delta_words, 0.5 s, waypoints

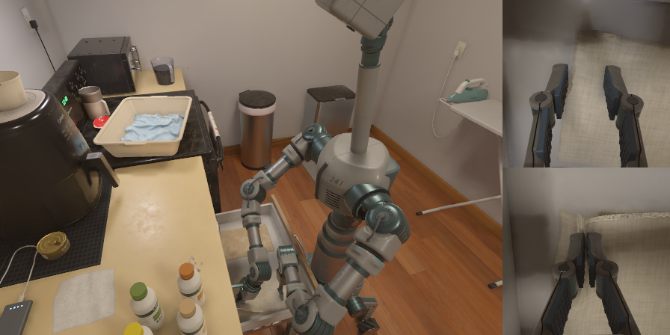R -46 1121 515, -41 91 -12, -30 -1 95, 2. L 161 1134 559, 7 97 -25, -95 -1 -30, 34. Base. Camera 1170, 1 62 78, 100 -1 0

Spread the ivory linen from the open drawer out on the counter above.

R right 6 down 12 near 1 tipaway 2 ccw 1 tipright 6 close 2 L left 8 down 17 near 18 cw 6 tipright 1 B500500500
